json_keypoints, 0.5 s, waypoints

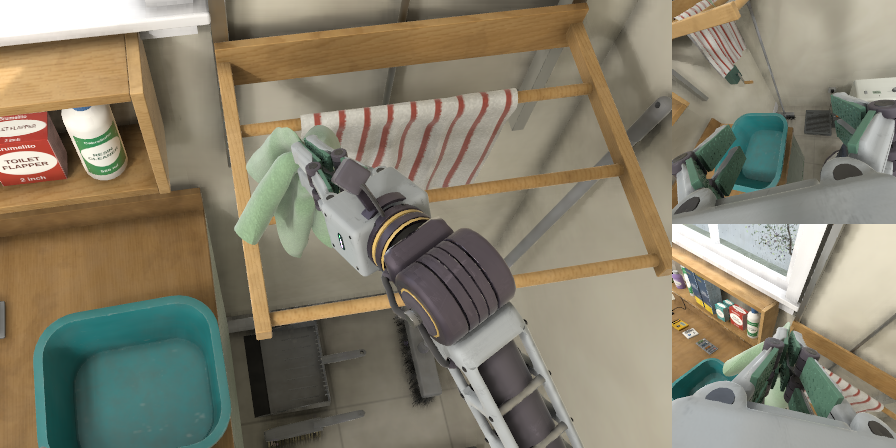R 582 -331 721, 82 35 -46, 39 -92 -1, 4. L 341 5 416, 29 -77 -57, -94 -34 -2, 112. Camera 184 -239 1428, 42 -13 -90, -18 -98 6
{"right": {"points": [484.0, -372.7, 775.8, 577.5, -319.9, 721.0, 586.6, -341.6, 720.7]}, "left": {"points": [305.7, 97.1, 484.3, 278.8, -17.6, 414.5, 402.7, 27.9, 416.7]}}

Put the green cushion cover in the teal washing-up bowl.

{"right": {"points": [459.0, -198.1, 730.9, 559.7, -151.9, 683.2, 566.8, -176.2, 681.4]}, "left": {"points": [305.7, 97.9, 484.1, 278.9, -16.8, 414.3, 402.8, 28.7, 416.7]}}
